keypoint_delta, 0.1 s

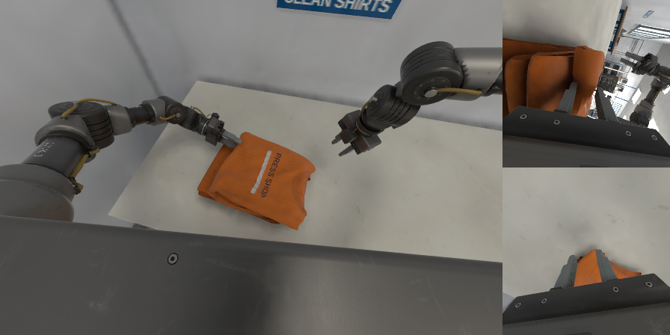R 293 473 352, -8 98 19, 37 21 -90, 36. L -56 551 425, 88 32 -34, 29 -95 -12, 34. Base. Head 5 60. Camera 645, 0 87 50, 100 0 0

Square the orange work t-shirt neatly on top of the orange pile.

R500500500 L501502499499505503501496501 B500500500 E500500
